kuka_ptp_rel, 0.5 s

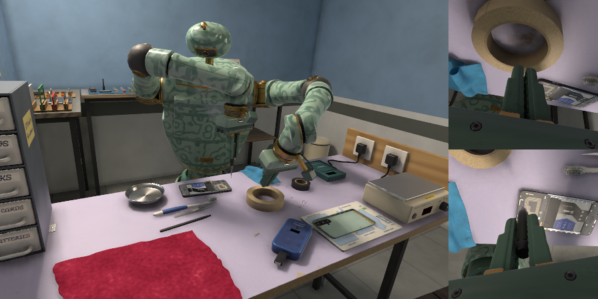R joints 135 -2 -107 82 -90 93 -168, 514 68 126, 1 -1 -100, 61 -80 1, 11. L joints 124 22 -120 62 -78 111 18, 593 159 72, -42 -21 -88, 40 -91 2, 2. Torso joints 140. Base. Camera 1282 -34 419, -94 9 -34, 8 100 5

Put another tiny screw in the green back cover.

R: PTP_REL {A1 0.09, A2 0.52, A3 0.49, A4 1.95, A5 -0.43, A6 -0.46, A7 41.23}
R: GRIP(0.0)
L: PTP_REL {A1 3.80, A2 9.42, A3 -2.45, A4 4.54, A5 -10.54, A6 -14.54, A7 2.67}
L: GRIP(5.3)
